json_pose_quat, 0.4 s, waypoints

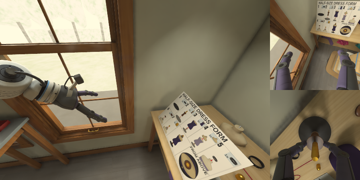R 113 -736 110, 0 1 -100, -80 60 1, 43, tips 0 -30 146, 0 30 146. L 374 148 377, 40 -55 -73, -87 -49 -11, 126, tips 0 75 146, 0 -74 147. Base. Camera 107 -2 645, 81 0 -58, 0 -100 0
{"right": {"position": [0.113, -0.736, 0.110], "rotation": [0.000, -0.446, 0.895, 0.004], "gripper": 0.043, "thumb": [0.000, -0.030, 0.146], "index": [0.000, 0.030, 0.146]}, "left": {"position": [0.374, 0.148, 0.377], "rotation": [0.138, 0.792, -0.488, 0.340], "gripper": 0.126, "thumb": [0.000, 0.075, 0.146], "index": [0.000, -0.074, 0.147]}, "base": [0.000, 0.000, 0.000]}

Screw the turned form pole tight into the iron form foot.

{"right": {"rotation": [0.000, -0.034, 0.999, 0.001], "gripper": 0.028, "thumb": [0.000, -0.014, 0.141], "index": [0.000, 0.007, 0.139]}}
